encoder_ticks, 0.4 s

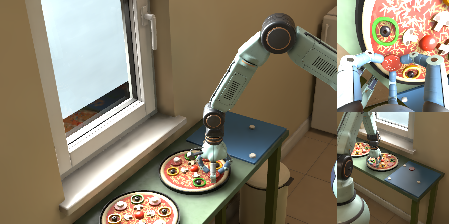R joints -16 43 103 -5 27 90, 461 141 21, 1 0 -100, 35 -94 1, 39, tips 0 -30 133, 23 13 132, -23 13 132. Torso joints 284. Base. Camera -81 1436 1097, 42 -76 -50, -89 -46 -5
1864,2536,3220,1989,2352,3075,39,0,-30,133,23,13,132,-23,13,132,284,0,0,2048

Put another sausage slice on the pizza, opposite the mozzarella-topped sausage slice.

1864,2545,3219,1989,2343,3072,24,0,-28,131,20,11,131,-18,10,130,285,0,0,2048
